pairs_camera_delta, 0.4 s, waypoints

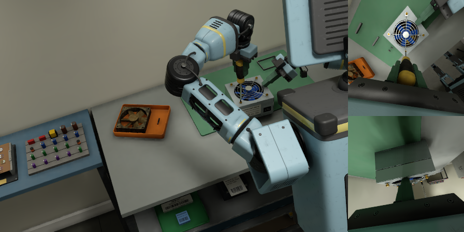R 374 -133 1635, -70 62 36, 24 67 -70, 0. L 247 -168 1479, 13 69 72, 73 42 -54, 31. Base. Camera 1235, -13 -69 -71

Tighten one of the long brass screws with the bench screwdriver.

R: position x=+1 y=+5 z=+6 rotation rx=-0.1 ry=+0.7 rz=-0.7 | L: position x=+1 y=+3 z=+0 rotation rx=+5.3 ry=+28.1 rz=+29.1 grip=-31 | base forward=+0 left=+0 turn_left=+0.0
